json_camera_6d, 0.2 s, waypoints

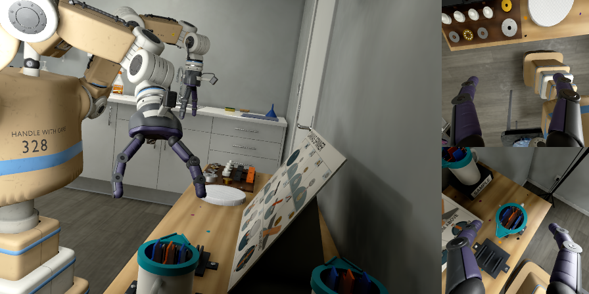R -95 67 572, 15 89 -43, -90 -6 -44, 118, tips 0 -68 146, 0 67 147. L -112 -115 1241, -13 98 18, -20 15 -97, 126, tips 0 75 146, 0 -74 147. Base. Camera 1175, 13 -98 -18
{"right": {"position": [-0.095, 0.067, 0.572], "rotation": [0.412, -0.455, -0.789, -0.898, -0.057, -0.436], "gripper": 0.118, "thumb": [0.000, -0.068, 0.146], "index": [0.000, 0.067, 0.147]}, "left": {"position": [-0.112, -0.115, 1.241], "rotation": [0.971, 0.166, -0.173, -0.198, 0.148, -0.969], "gripper": 0.126, "thumb": [0.000, 0.075, 0.146], "index": [0.000, -0.074, 0.147]}, "base": [0.000, 0.000, 0.000]}

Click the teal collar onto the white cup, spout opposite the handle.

{"right": {"position": [-0.097, 0.061, 0.574], "rotation": [0.413, -0.453, -0.790, -0.899, -0.061, -0.434], "gripper": 0.118, "thumb": [0.000, -0.068, 0.146], "index": [0.000, 0.068, 0.147]}, "left": {"position": [-0.111, -0.115, 1.240], "rotation": [0.971, 0.165, -0.174, -0.199, 0.148, -0.969], "gripper": 0.126, "thumb": [0.000, 0.075, 0.146], "index": [0.000, -0.074, 0.147]}, "base": [0.000, 0.000, 0.000]}
